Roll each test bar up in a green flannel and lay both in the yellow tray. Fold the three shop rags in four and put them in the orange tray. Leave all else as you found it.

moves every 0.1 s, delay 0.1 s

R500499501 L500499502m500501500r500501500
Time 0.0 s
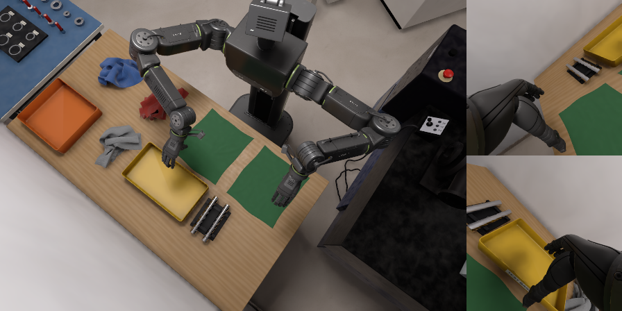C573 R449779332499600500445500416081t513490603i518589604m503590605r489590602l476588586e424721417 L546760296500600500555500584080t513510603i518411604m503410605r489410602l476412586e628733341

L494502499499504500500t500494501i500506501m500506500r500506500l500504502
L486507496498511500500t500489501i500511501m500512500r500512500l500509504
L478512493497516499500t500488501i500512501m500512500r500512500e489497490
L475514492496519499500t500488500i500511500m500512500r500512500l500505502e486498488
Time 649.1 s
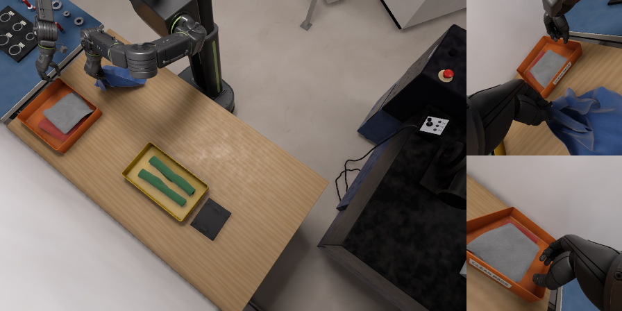C573 R306786426502599488438491422024t512521604i517558605m503558605r489558602l477560591e316727524 L360778426516598514573479565000t513467605i518457606m503461606r489462602l476460591e430708393

hold
hold
hold
Rt500499500i500501501m500501500r500501500l500501500 L501497500500501501500
R501496501499501497500t500493500i500507501m500507500r500507500l500507500 L500483497498505504500
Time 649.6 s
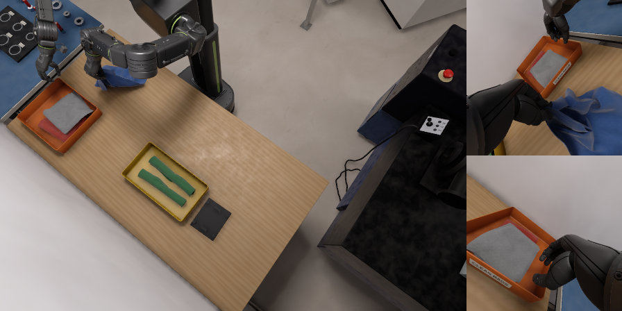C573 R306786426502599488438491422024t512521604i517558605m503558605r489558602l477560591e316727524 L360778426516598514573479565000t513467605i518457606m503461606r489462602l476460591e430708393

R501492501497503493500t500492500i500507500m500508500r500508500 L499468494496510507500
R501489502496504491500l500506500 L499457492494514510500
R502488503495505490500 L499454492494515511500e527489495
R502488503495504490500 L499453492494516511500e527490496
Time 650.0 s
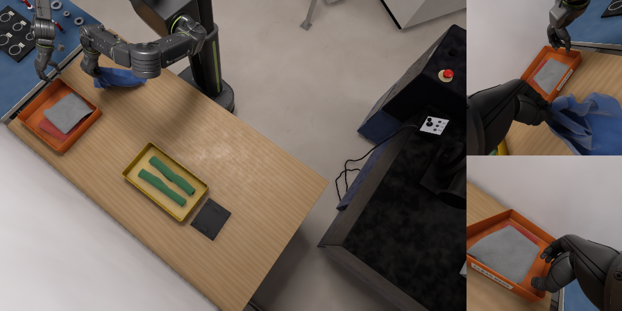C573 R306783426509598484435494424039t512514604i517565605m503566605r489566602l477567592e316727526 L359768424508599507582489556000t513467605i518457606m503461606r489462602l476460591e438704391

R501489502495504490500 L498453491494515511500e526492496
R500489502496504490500 L498453491494515511500
R501490502496505490500 L498454490494515511500
R502492503495503491500 L498459484496516511500
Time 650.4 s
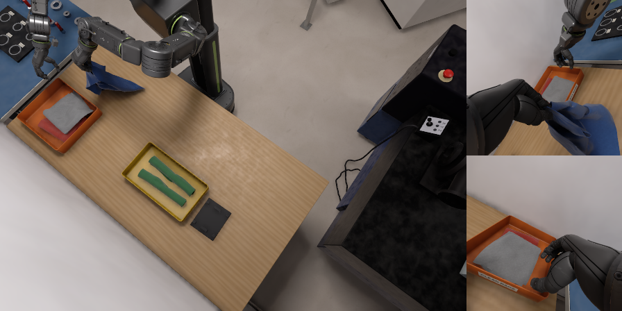C573 R306780427520596478431498428040t512513604i517565605m503566605r489566602l477568592e316728529 L357751420496600500591504540000t513466605i518456606m503461606r489462602l476460591e447702390

R503495503494502492500 L497463478498516511500
R503497503493500493500 L496467473500516511500
R504498503493500494500 L495469472501516511500
R504498503494500494500 L495469471501515512500t506463476e516517487
